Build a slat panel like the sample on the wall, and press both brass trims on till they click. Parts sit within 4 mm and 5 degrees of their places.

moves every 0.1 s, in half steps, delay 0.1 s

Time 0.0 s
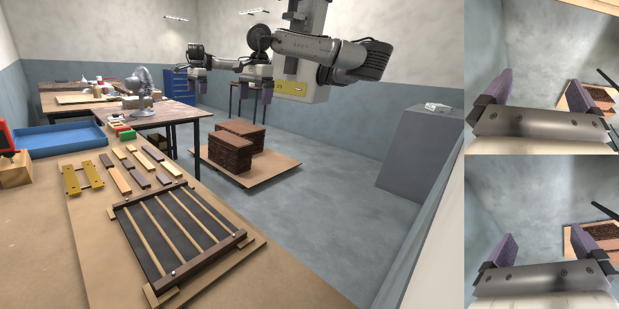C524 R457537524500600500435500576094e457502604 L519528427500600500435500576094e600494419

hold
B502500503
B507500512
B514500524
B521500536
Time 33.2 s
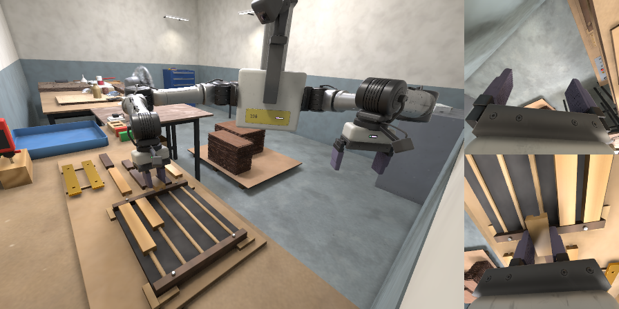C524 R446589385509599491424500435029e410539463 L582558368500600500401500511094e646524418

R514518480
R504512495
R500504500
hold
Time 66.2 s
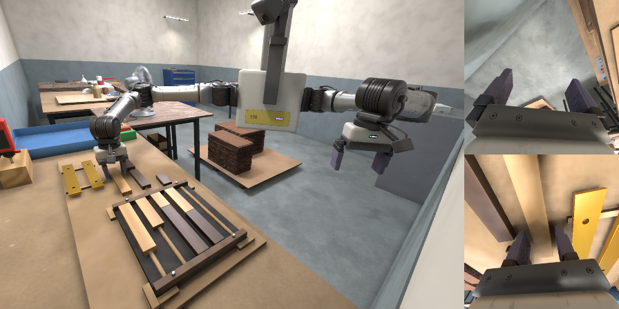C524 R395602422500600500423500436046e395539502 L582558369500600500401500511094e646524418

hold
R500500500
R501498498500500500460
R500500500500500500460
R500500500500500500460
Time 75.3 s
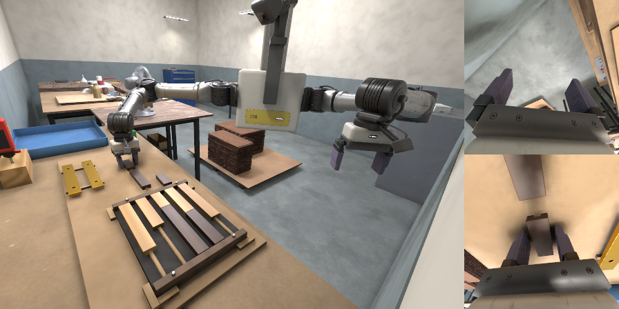C524 R397603443500600500425500434044e394537523 L582558369500600500401500511094e646524418

hold
R500500500500500500461
hold
hold
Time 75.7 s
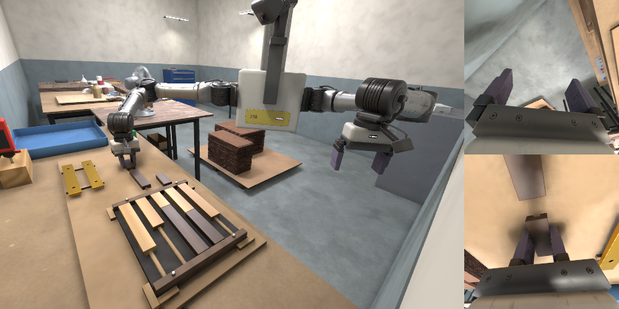C524 R397603443500600500425500434029e394537523 L582558369500600500401500511094e646524418

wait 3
R500484500
R502468496
R515446487
R532434473
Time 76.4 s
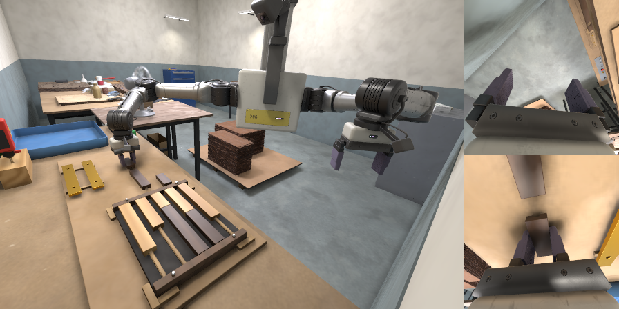C524 R398597442500600500425500434029e394536523 L582558369500600500401500511094e646524418

R555444453
R573466437499500497500
R586484429497500497500
R588494428e504498416 Le498500499
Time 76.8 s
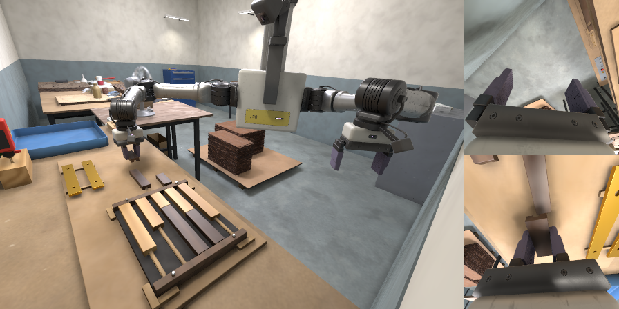C524 R410588432501600499425500434029e394537510 L582558369500600500401500511094e646524418

R586500428496500498500e508496411
R585500427e513496409
R586502429497502497500e518498409
R588500428497502497500
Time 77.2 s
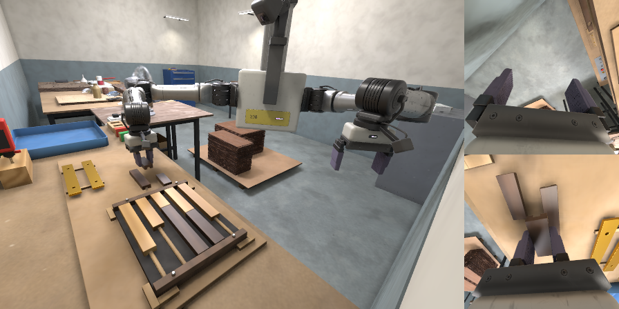C524 R428588417502600497424500434029e397536491 L582558369500600500401500511094e646524418

R586500429497500497500
R586500429495500496500
R586500428
R586500428496500498500e546498411
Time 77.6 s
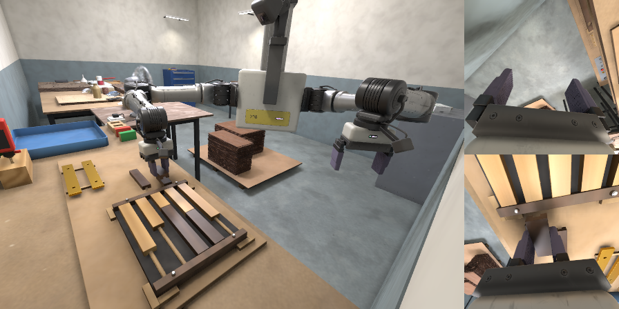C524 R447588402505600495424500435029e404537471 L582558369500600500401500511094e646524418

R586500428496500498500e551494413
R586498429496500498500
R586500429497500497500
R586500429497500497500
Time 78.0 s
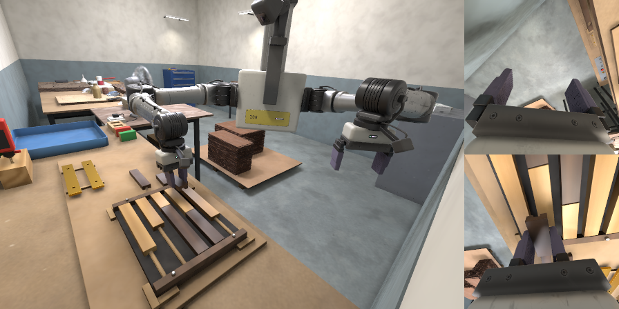C524 R467588384506600493424500435029e417536453 L582558369500600500401500511094e646524418

R587500430496500498500
R586500429495500497500
R586502429e580502436
R583506430496500498500e585502440
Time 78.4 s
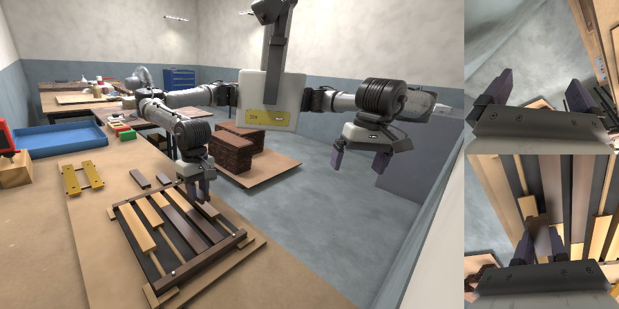C524 R486588369508599491424500435029e433538438 L582558369500600500401500511094e646524418

R572510439e581504449
R558516452498500499500
R534518469
R516518485498500499500
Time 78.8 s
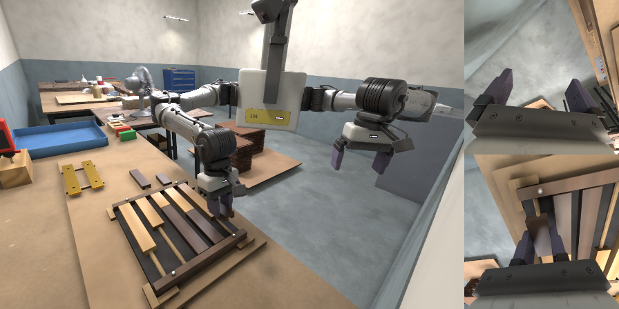C524 R498591359508599490424500435029e448539430 L582558368500600500401500511094e646524418

R503510495
hold
R500500500
hold
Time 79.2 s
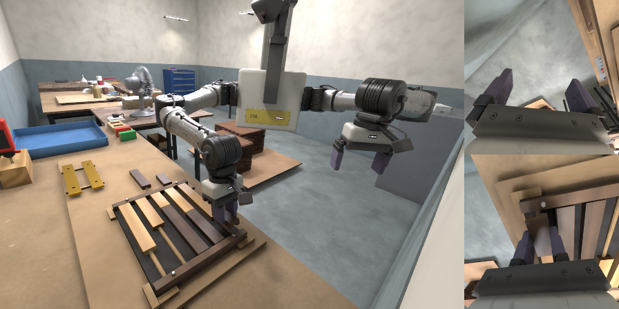C524 R499592358509599489424500435029e448540429 L582558369500600500401500511094e646524418

R500504500
R500514500
R502522501501500498500
R499522502
